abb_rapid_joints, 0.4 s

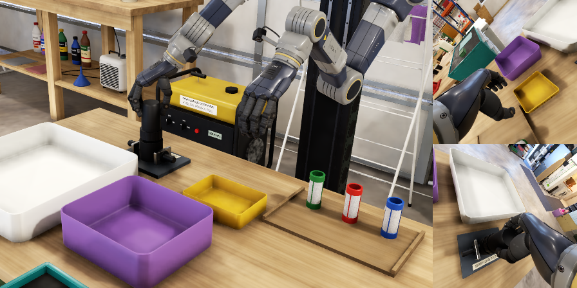R joints 49 43 -75 98 5 -100 77, 505 -275 945, 0 0 -100, 64 -77 0, 42, tips 15 20 124, 21 77 125, 4 76 125, -12 72 122, -27 74 109. L joints -29 39 19 88 -10 -87 -6, 575 61 1009, 0 0 -100, -97 23 0, 56, tips 15 -11 124, 21 -82 126, 4 -82 125, -12 -83 122, -28 -85 109. Torso joints 660. Base. Camera 1532 510 1429, -79 -45 -41, -51 86 5
T_ROB_R: MoveAbsJ [49.0,42.5,-75.0,98.3,5.1,-100.4,76.9], vmax, fine, tool0;
T_ROB_R: g_MoveTo 41.6;
T_ROB_R: Set_thumb [15.3,19.8,124.0];
T_ROB_R: Set_index [21.1,76.6,125.4];
T_ROB_R: Set_middle [3.7,76.2,125.0];
T_ROB_R: Set_ring [-12.4,72.0,121.9];
T_ROB_R: Set_little [-27.5,74.0,109.5];
T_ROB_L: MoveAbsJ [-29.0,38.5,19.1,87.8,-9.6,-86.8,-6.1], vmax, fine, tool0;
T_ROB_L: g_MoveTo 56.0;
T_ROB_L: Set_thumb [14.6,-11.4,124.2];
T_ROB_L: Set_index [21.0,-82.4,125.5];
T_ROB_L: Set_middle [4.1,-82.4,125.3];
T_ROB_L: Set_ring [-12.4,-82.9,121.6];
T_ROB_L: Set_little [-27.7,-84.6,108.9];
Set_torso [659.9];
Set_base [0.0,0.0,0.0];

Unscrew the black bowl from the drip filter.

T_ROB_R: MoveAbsJ [70.8,48.3,-85.3,103.1,31.9,-69.6,29.4], vmax, fine, tool0;
T_ROB_R: g_MoveTo 26.9;
T_ROB_R: Set_thumb [18.5,54.3,112.9];
T_ROB_R: Set_index [20.6,55.3,120.4];
T_ROB_R: Set_middle [4.4,65.4,122.7];
T_ROB_R: Set_ring [-12.4,70.8,121.9];
T_ROB_R: Set_little [-27.4,72.7,109.5];
T_ROB_L: MoveAbsJ [-28.9,38.6,19.1,87.6,-9.7,-86.8,-6.1], vmax, fine, tool0;
T_ROB_L: g_MoveTo 56.2;
T_ROB_L: Set_thumb [14.7,-11.1,124.2];
T_ROB_L: Set_index [21.0,-82.2,125.1];
T_ROB_L: Set_middle [4.1,-81.9,124.9];
T_ROB_L: Set_ring [-12.5,-82.7,121.6];
T_ROB_L: Set_little [-27.5,-84.7,109.1];
